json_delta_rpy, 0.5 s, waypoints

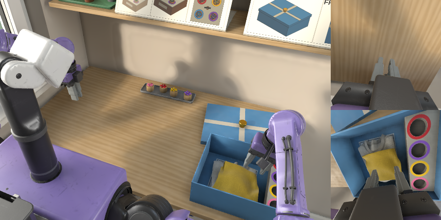R 407 -449 130, 10 21 -97, 0 -98 -21, 42. L 512 283 112, 0 -9 -100, -100 -1 0, 16. Base. Camera -247 -410 841, 71 28 -64, 38 -93 1

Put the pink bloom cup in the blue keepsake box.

{"right": {"position": {"x": 29.8, "y": 45.9, "z": 29.8}, "rotation": {"roll": -11.0, "pitch": -5.4, "yaw": -4.5}, "grip": 0.51}, "left": {"position": {"x": -0.2, "y": 0.2, "z": 0.0}}}
